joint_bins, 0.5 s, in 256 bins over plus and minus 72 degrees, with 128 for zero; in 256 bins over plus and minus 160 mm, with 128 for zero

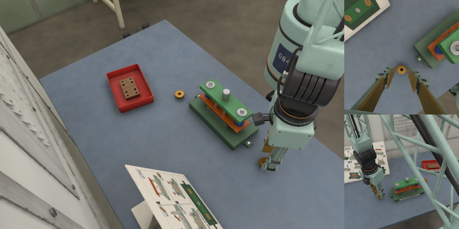R joints -26 41 134 -2 5 -105, 516 237 59, 0 -1 -100, -74 -67 1, 52. Torso joints 220. Base. Camera 929 376 790, -31 -50 -81, -81 59 -6

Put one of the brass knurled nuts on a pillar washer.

128 130 128 128 126 128 75 128 128 128 128
